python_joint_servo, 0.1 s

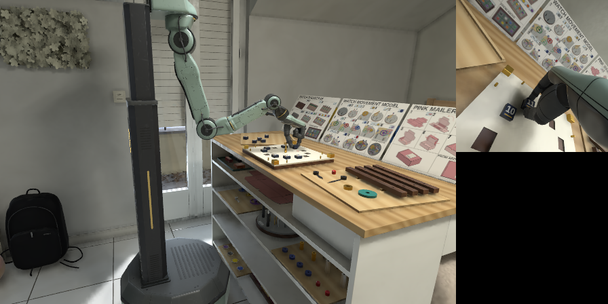R joints 18 9 109 7 -77 -17, 622 -135 50, 8 -9 -99, 100 -3 8, 10, tips 19 36 149, 21 76 150, 8 54 75, -14 51 67. Torso joints 670. Base. Camera -206 -1314 371, 35 90 -25, 93 -36 0
arm.servo_j([0.314, 0.162, 1.907, 0.122, -1.343, -0.297])
arm.gripper.move(0.010)
arm.move_thumb(0.019, 0.036, 0.149)
arm.move_index(0.021, 0.076, 0.150)
arm.move_middle(0.008, 0.054, 0.075)
arm.move_ring(-0.014, 0.051, 0.067)
torso.move(0.670)
base.move(0.000, 0.000, 0.000)

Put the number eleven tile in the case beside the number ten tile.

arm.servo_j([0.313, 0.164, 1.898, 0.124, -1.344, -0.295])
arm.gripper.move(0.000)
arm.move_thumb(0.021, 0.048, 0.145)
arm.move_index(0.022, 0.063, 0.147)
